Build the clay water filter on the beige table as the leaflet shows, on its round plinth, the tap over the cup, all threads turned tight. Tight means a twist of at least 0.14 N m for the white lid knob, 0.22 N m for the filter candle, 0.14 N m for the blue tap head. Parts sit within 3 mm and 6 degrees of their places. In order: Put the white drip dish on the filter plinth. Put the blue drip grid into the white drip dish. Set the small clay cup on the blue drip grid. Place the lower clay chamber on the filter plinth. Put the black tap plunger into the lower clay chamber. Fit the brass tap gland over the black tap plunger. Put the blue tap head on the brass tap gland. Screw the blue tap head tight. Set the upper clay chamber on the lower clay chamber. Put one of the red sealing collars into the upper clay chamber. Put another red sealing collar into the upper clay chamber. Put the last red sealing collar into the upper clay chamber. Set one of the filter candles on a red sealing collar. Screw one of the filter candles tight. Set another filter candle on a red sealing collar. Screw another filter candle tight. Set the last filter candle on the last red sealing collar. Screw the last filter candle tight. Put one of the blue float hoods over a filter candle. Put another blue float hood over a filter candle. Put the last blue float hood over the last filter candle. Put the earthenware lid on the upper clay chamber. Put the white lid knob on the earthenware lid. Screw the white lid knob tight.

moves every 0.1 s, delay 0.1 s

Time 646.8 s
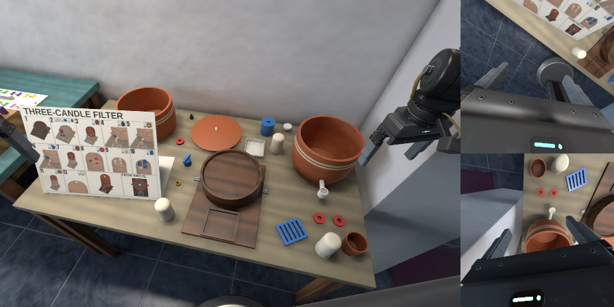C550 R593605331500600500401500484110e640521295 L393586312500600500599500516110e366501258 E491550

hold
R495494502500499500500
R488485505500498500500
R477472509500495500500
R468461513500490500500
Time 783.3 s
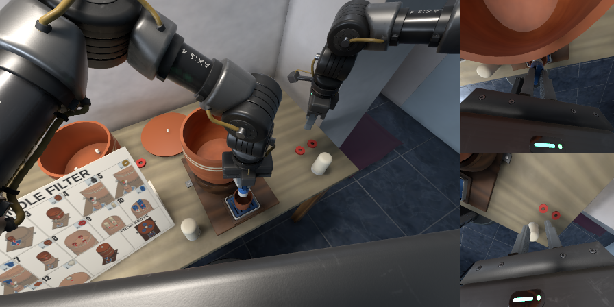C557 R562635364500600500528500596030e608543331 L512639312500600500600500504020e462532317 E493557

hold
hold
hold
hold
L500500499500496500500
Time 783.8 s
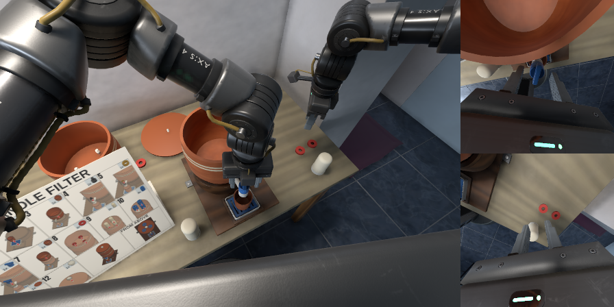C558 R562635364500600500528500596030e608543331 L512639312500600500600500504053e462532317 E493557

L500500499500476500500
L500500500500454500500
L500500500500441500500
L500500500500438500500
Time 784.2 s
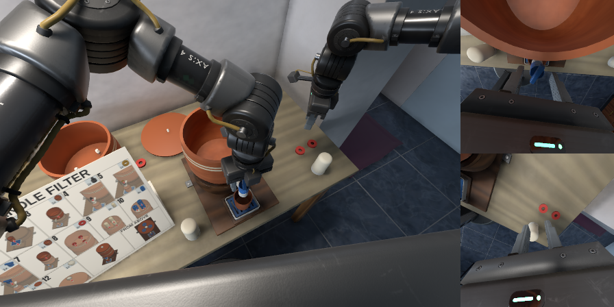C557 R562635364500600500528500596030e608543331 L512639312500600500590500543053e461534318 E493557

L500500500500437500500
L500500500501437500500
L500500499500438500500
L500500499500438500500
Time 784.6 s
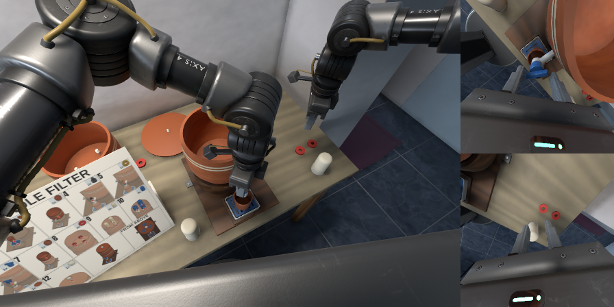C558 R562635364500600500528500596030e608543331 L512639312500600500525500597053e458541319 E493557

L499500500500438500500
L500500500500438500500e500503500
L500500500500438500500
L500500500500437500500e502497499
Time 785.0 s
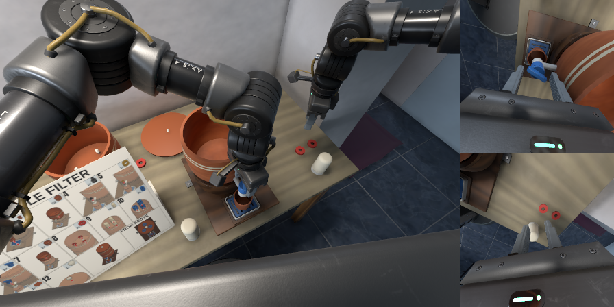C558 R563635363500600500528500596030e608543331 L512639312500600500444500583053e456545320 E493557

L500500500500437500500e500497500
L499499500500438500500
L500499500500438500500e500498500
L500500500500438500500
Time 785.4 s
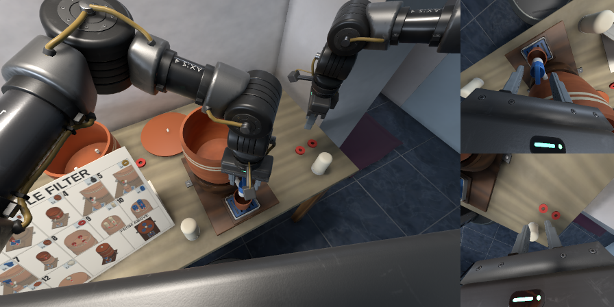C558 R562635364500600500528500596030e608543331 L512638312500600500401500512053e456545320 E493557

L500500500500438500500e500500500
L500500499500438500500e501498500
L499500500500438500500e500499500
L500500500500437500500e501496500
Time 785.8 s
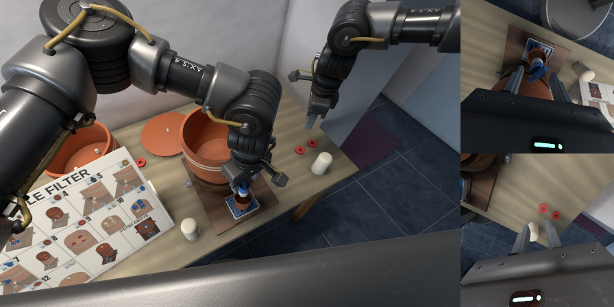C558 R562635363500600500528500596030e608543331 L512638312500600500426500433053e456545320 E493557

L500501500500437500500
L500499500500441500485e500501500
L500500499500462500500
L500499500500484500500
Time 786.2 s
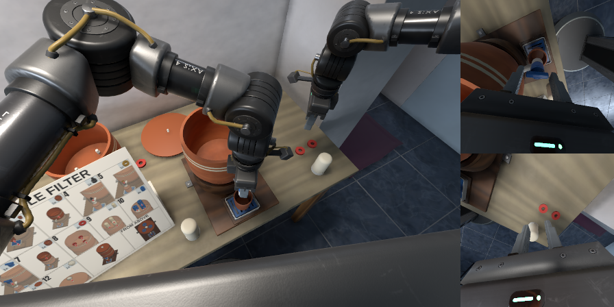C558 R562635363500600500528500596030e608543331 L512639312500600500498500400045e457546320 E493557

L500500500
L500500500500504500500
L500500500500524500493e502492499
L500500500500547500504
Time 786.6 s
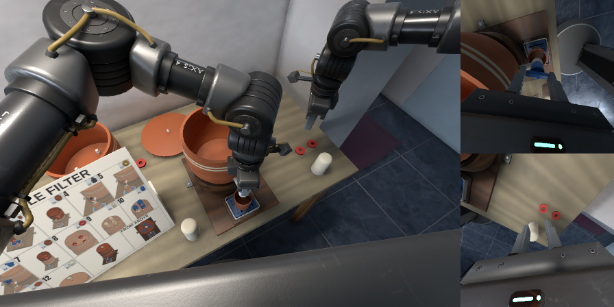C557 R562635364500600500528500596030e608543331 L512639312500600500500500400043e457546320 E493557

L500500500500560500500
L500500500500563500500e506484497
L500500500500564500500
L500500500500564500500
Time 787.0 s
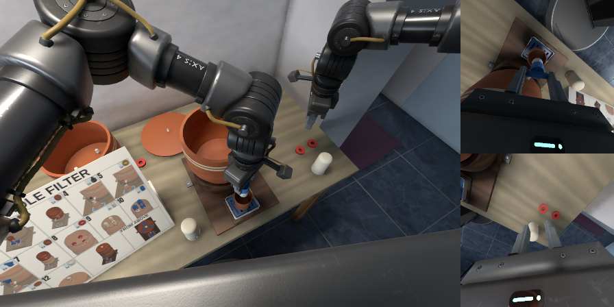C557 R563635364500600500528500596030e608543331 L512638312500600500428500430043e458540319 E493557

L500500500500563500500
L500500500500563500500
L500500500501563500500e504494498
L500500500501564500500e502497499
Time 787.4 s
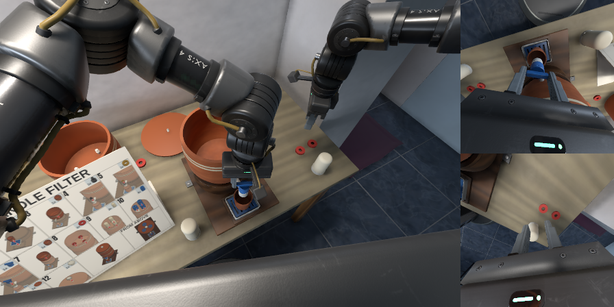C557 R563635364500600500528500596030e608543331 L512639312500600500400500510043e461535318 E493557

L500500500500564500500e501502500
L500500500501563500500
L500500500501563500500e500500500
L501500500501563500500
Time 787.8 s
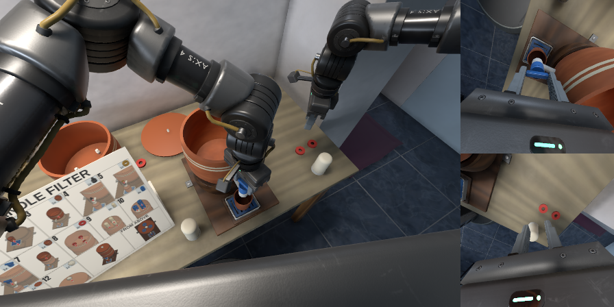C558 R563635363500600500528500596030e608543331 L512639312501600500444500583043e461534318 E493557

L501500500501564500500e499504501
L501500500501564500500
L501500500501563500500e501502500
L501500500501564500500e500499500
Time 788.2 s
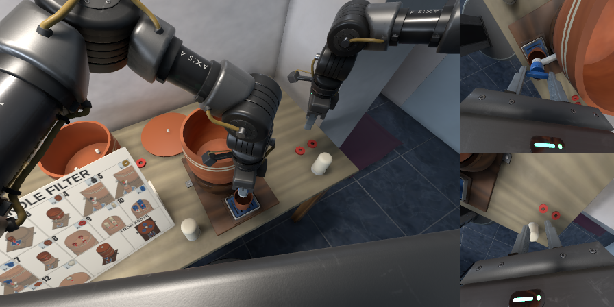C558 R563635363500600500528500596030e608543331 L512639312500600500527500596043e461534318 E493557

L501500500501563500500e499504501
L501500500501564500500
L500500500500563499500
L500500500500559500500
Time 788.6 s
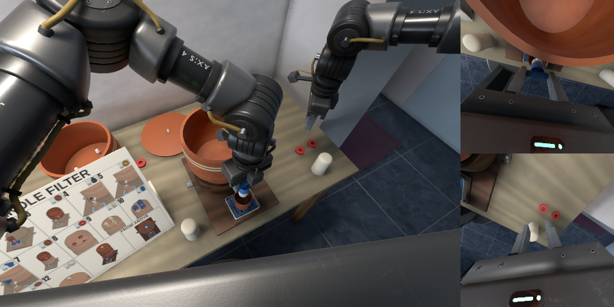C558 R563635363500600500528500596030e608543331 L512639312500600500591500541043e462534318 E493557

L500500499500539500500
hold
L500500499500504499500
hold
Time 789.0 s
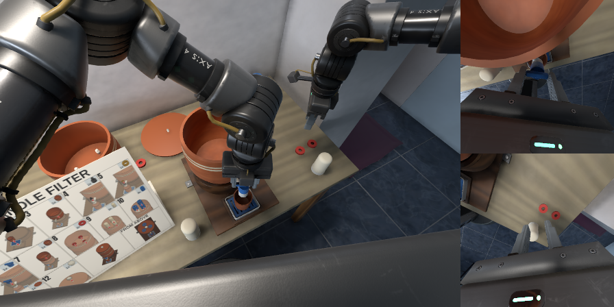C558 R562635363500600500528500596030e608543331 L511639312500600500600500497043e463531316 E493557

hold
L500500499500500500510
hold
hold
hold
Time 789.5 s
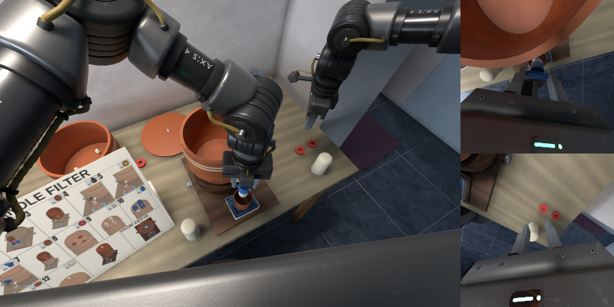C558 R562635363500600500528500596030e608543331 L512639312500600500600500496050e463531316 E493557

L500499500500487500500
L500500501500464500500
L500500501500446499500
L499500500500439499500
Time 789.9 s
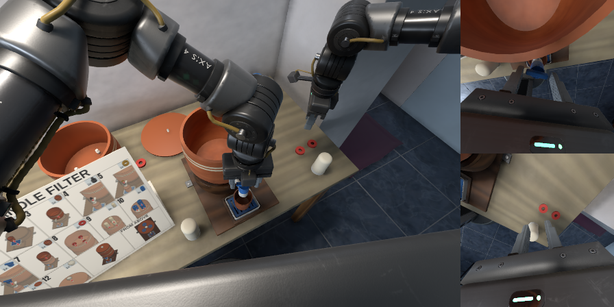C557 R562635364500600500528500596030e608543331 L512639312500600500599500517053e462532317 E493557

L499500500500437500500
L500500500500437500500
L500500500500438500500
L500500500500438500500
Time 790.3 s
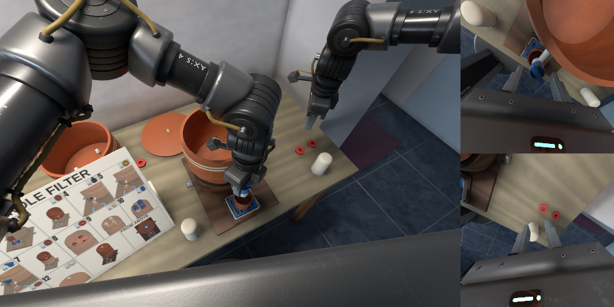C558 R563635364500600500528500596030e608543331 L512639312500600500553500585053e459538319 E493557

L500500500500438500500
L500500500500437500500
L500500500500438500500e498507501
L500500499500438500500e500502500
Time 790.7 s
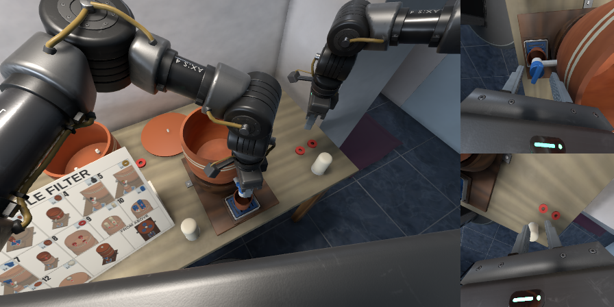C558 R562635363500600500528500596030e608543331 L512639312500600500470500595053e457545320 E493557

L500500500500438500500
L500500500500438500500e500498500
L499500500500437500500
L500499500500437500500e501497500
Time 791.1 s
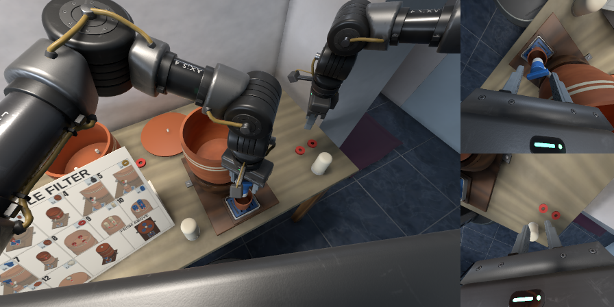C558 R562635364500600500528500596030e608543331 L512639312500600500409500541053e456545320 E493557

L500500499500438500500e501498500
L500500500500438500500
L500501500500438500500e501497500
L500499500500437500500
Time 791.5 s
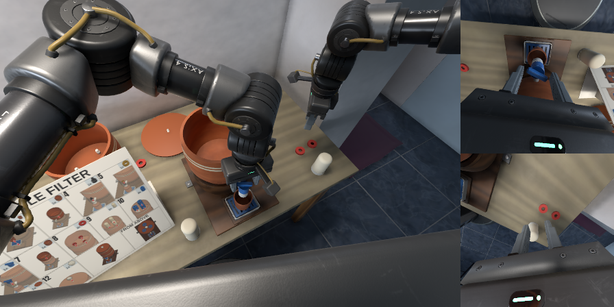C557 R562635364500600500528500596030e608543331 L512639312500600500410500457053e457546320 E493557

L500499500500438500500e499498501
L500500499500437499500e499500500
L499500500500450500460
L499500500499473500460
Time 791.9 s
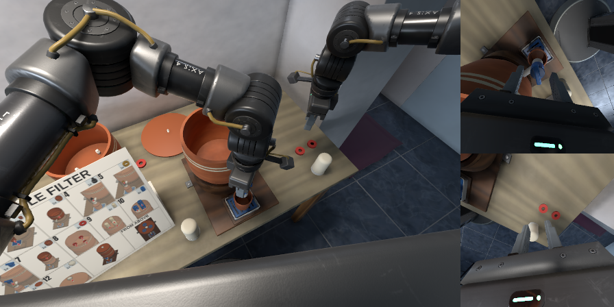C557 R562636364500600500528500596030e608543331 L512639312500600501474501404053e457545320 E493557

L500500500500492500460
L500500500500499500460
L500500499500501500470
hold
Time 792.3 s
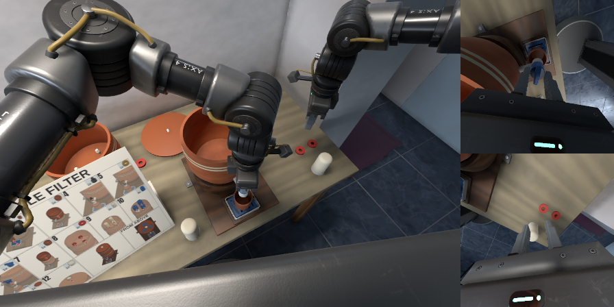C558 R562635363500600500528500596030e608543331 L512639312500600500497500400022e457546320 E493557

hold
hold
L500500500500513500497
L500500500500535500500
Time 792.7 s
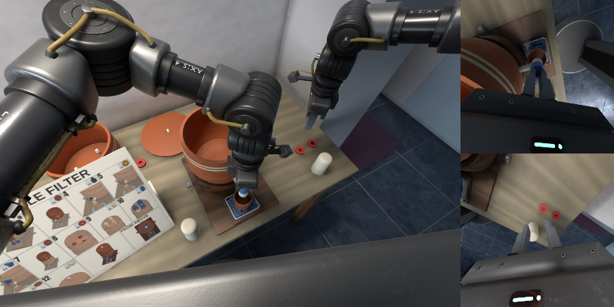C558 R562635364500600500528500596030e608543331 L512639312500600500495500400009e456546320 E493557

L500500500500554500500e505485498
L500500500500561500500
L500500500500563500500
L500500500500562500500
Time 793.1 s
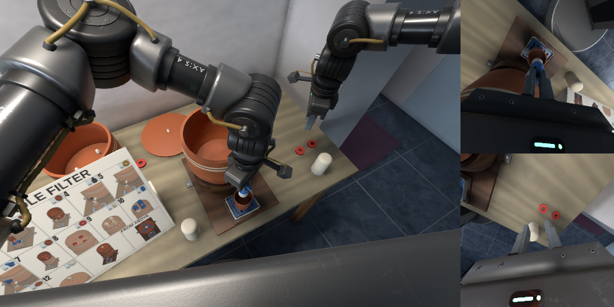C557 R562636364500600500528500596030e608543331 L512639312500600500431500428009e458542320 E493557

L500500500501563500500
L500500500501563500500e509483495
L500500500500563500500e505490497
L500500500500563500500
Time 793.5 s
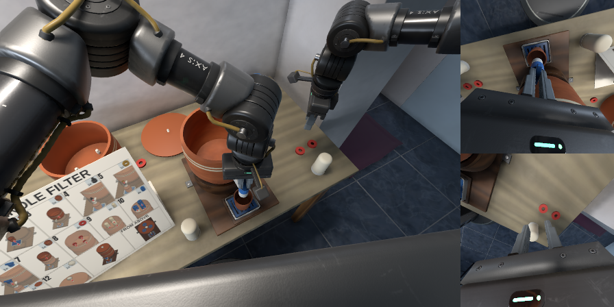C557 R563635364500600500528500596030e608543331 L512639312500600500400500505009e460536318 E493557

L500500500500563500500e500500500
L500500500501563500500e501502500
L500500500501563500500
L500500500500563500500e500501500
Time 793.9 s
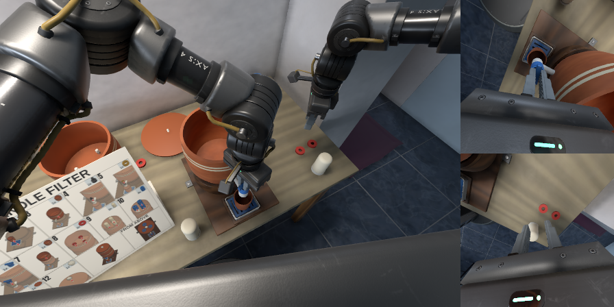C558 R562635363500600500528500596030e608543331 L511639312500600500439500579009e461535318 E493557

L501500500500563500500
L500500500500562500500e499505501
L501500500500562500500
L501500500500563500500e499504501
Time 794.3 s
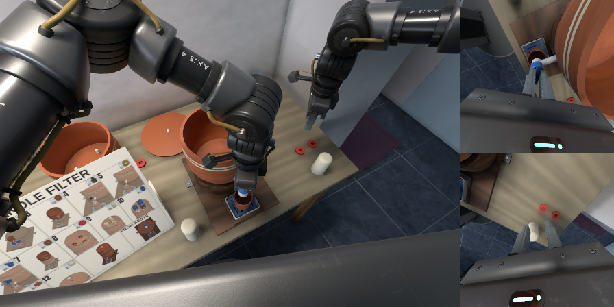C558 R562635364500600500528500596030e608543331 L511639312500600500519500598009e461535318 E493557

L501500500500564500500
L500500500500563500500e498503501
L500500500500563500500
L500500500500563500500
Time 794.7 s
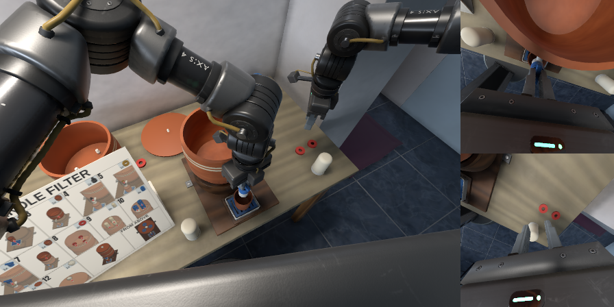C557 R562635364500600500528500596030e608543331 L511639312500600500587500549009e461535318 E493557

L500500500500550500500
L500500500500527500500
hold
hold
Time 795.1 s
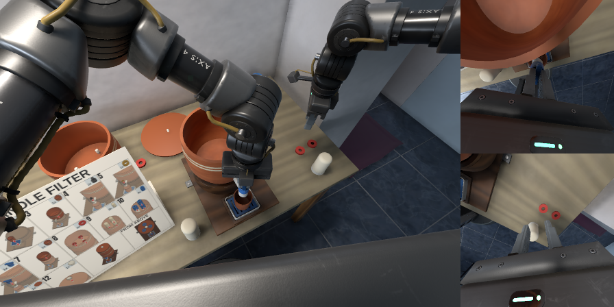C557 R562635364500600500528500596030e608543331 L511639312500600500600500495009e462532317 E493557

hold
L500500499500500500540
L500500500500500500540
L500500500500500500540
hold
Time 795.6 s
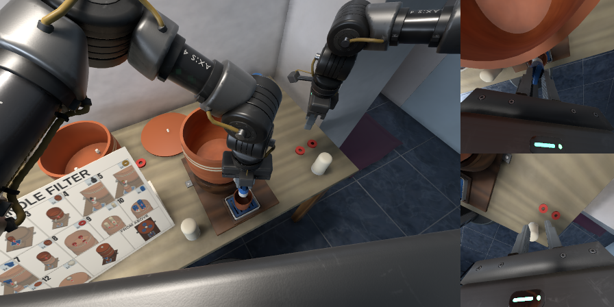C558 R562635364500600500528500596030e608543331 L512639312500600500600500495027e463532317 E493557

hold
hold
L500500499500487500500
L500500500500464500500
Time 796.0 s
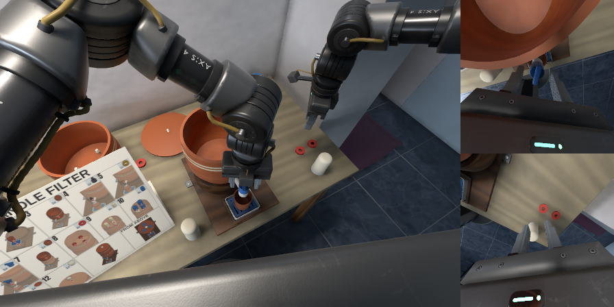C558 R562635364500600500528500596030e608543331 L512639312500600500600500495053e463532317 E493557

L500500500500446500500
L500499500500440500500
L500500500500438500500
L500500500500438500500
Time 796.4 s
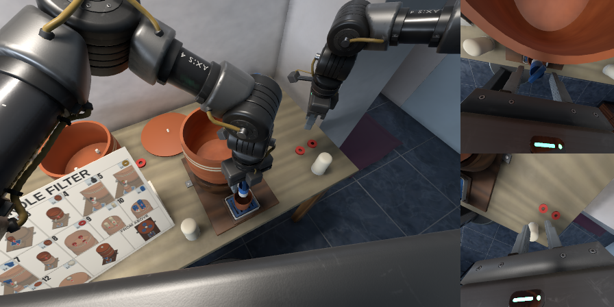C558 R562635363500600500528500596030e608543331 L512639312500600500584500554053e460536318 E493557

L500500500500438500500
L500500499500437500500
L500500500500438500500
L500500500501438500500
